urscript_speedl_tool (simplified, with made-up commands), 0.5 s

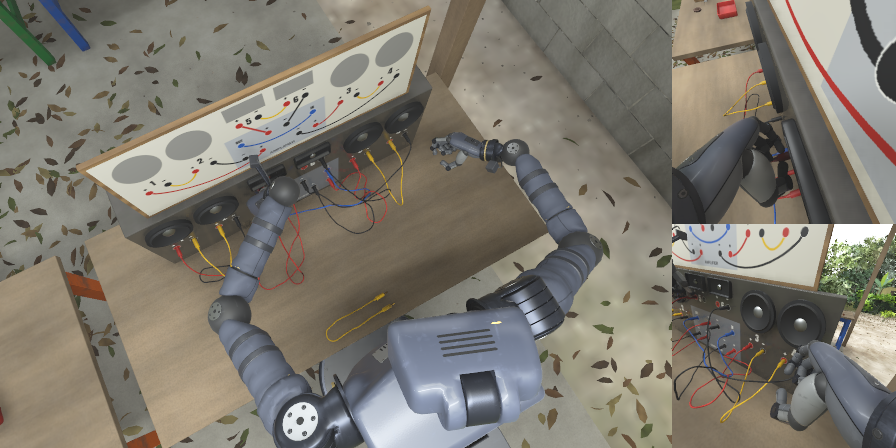R 300 1151 548, -58 80 -15, -62 -31 72, 12, tips 18 28 106, 17 66 108, 6 43 74, -10 40 66, -21 39 60. L -206 1121 424, 6 83 55, 79 -37 49, 5, tips 14 -34 105, 18 -63 109, 7 -45 63, -10 -43 56, -23 -42 51. Base. Camera 1355, 0 96 29, 100 0 0

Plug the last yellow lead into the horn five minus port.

right: speedl(in_tool([0.000, 0.000, 0.000, 0.00, 0.00, 0.00]), a=5)
right: rq_move(223)
right: set_thumb([0.000, 0.000, 0.000])
right: set_index([0.000, 0.000, 0.000])
right: set_middle([0.000, 0.000, 0.000])
right: set_ring([0.000, 0.000, 0.000])
right: set_little([0.000, 0.000, 0.000])
left: speedl(in_tool([-0.098, 0.009, -0.077, -0.05, -0.11, 0.25]), a=5)
left: rq_move(223)
left: set_thumb([0.002, 0.005, 0.002])
left: set_index([-0.001, -0.001, -0.003])
left: set_middle([-0.002, 0.002, 0.018])
left: set_ring([0.000, 0.002, 0.013])
left: set_little([0.001, 0.004, 0.011])
set_base([0.000, 0.000, 0.000])
